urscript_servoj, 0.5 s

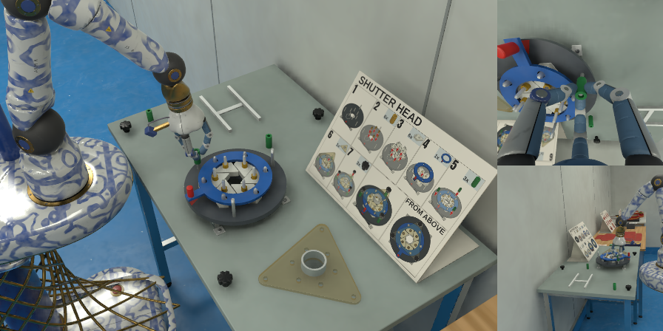R joints 38 9 38 134 -16 32 -56, 402 -22 103, 13 -4 -99, 36 93 1, 12, tips 0 -13 146, 14 8 146, -11 7 147. Torso joints 533. Base. Camera 278 -1025 994, 18 70 -69, 96 -29 -4
servoj([0.6660, 0.1649, 0.6682, 2.3383, -0.2727, 0.5594, -0.9860])
rq_move(233)
set_thumb([0.000, -0.013, 0.146])
set_index([0.014, 0.008, 0.146])
set_middle([-0.011, 0.007, 0.147])
set_torso([0.533])
set_base([0.000, 0.000, 0.0000])

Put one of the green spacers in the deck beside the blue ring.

servoj([0.6521, 0.2378, 0.6667, 2.3608, -0.4073, 0.4943, -0.8575])
rq_move(234)
set_thumb([0.000, -0.014, 0.145])
set_index([0.014, 0.009, 0.146])
set_middle([-0.012, 0.007, 0.147])
set_torso([0.534])
set_base([0.000, 0.000, -0.0003])
